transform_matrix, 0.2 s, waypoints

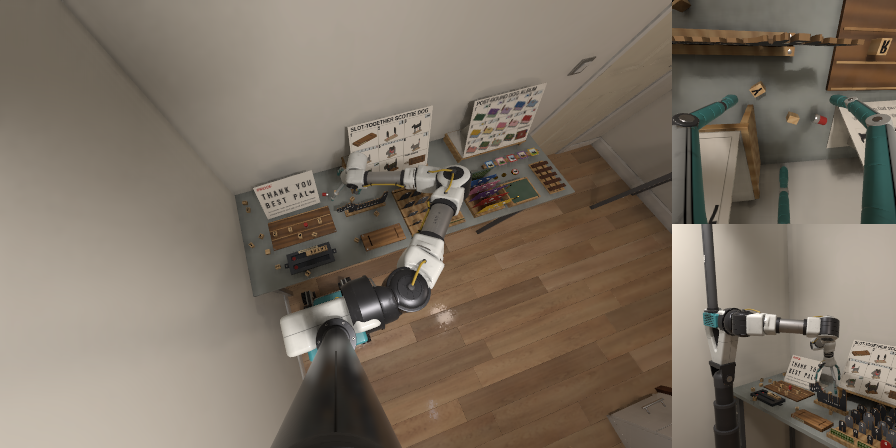R 597 -246 87, 20 11 -97, 47 86 19, 155, tips 0 -84 200, 72 42 200, -73 42 200. Base. Camera 31 -27 1144, 34 -11 -93, -31 -95 0
matrix: -0.857 0.473 0.204 0.597 0.500 0.859 0.108 -0.246 -0.125 0.194 -0.973 0.087; gripper: 0.155; thumb: 0.000 -0.084 0.200; index: 0.072 0.042 0.200; middle: -0.073 0.042 0.200
base: 0.000 0.000 0.000

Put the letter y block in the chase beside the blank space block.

matrix: -0.861 0.467 0.200 0.595 0.492 0.864 0.103 -0.248 -0.125 0.187 -0.974 0.088; gripper: 0.136; thumb: 0.000 -0.072 0.200; index: 0.062 0.036 0.200; middle: -0.064 0.037 0.200
